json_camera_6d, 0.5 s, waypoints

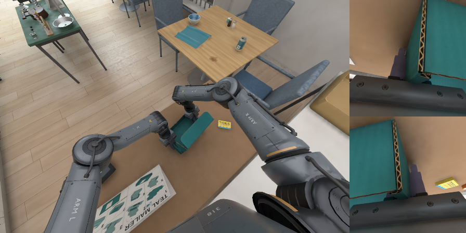R 154 34 847, 40 65 64, 68 -68 27, 15. L -7 197 770, 37 70 61, 68 -65 34, 14. Base. Camera 807, 0 -42 -91
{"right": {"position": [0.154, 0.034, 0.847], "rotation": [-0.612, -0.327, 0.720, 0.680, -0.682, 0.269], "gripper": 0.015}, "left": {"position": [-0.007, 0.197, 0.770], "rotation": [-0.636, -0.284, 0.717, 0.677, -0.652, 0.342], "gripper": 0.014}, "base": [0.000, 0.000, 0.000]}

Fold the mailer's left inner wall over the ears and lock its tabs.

{"right": {"position": [0.161, 0.042, 0.849], "rotation": [-0.589, -0.289, 0.755, 0.673, -0.692, 0.261], "gripper": 0.009}, "left": {"position": [-0.007, 0.207, 0.775], "rotation": [-0.628, -0.243, 0.740, 0.675, -0.643, 0.361], "gripper": 0.009}, "base": [0.000, 0.000, 0.000]}
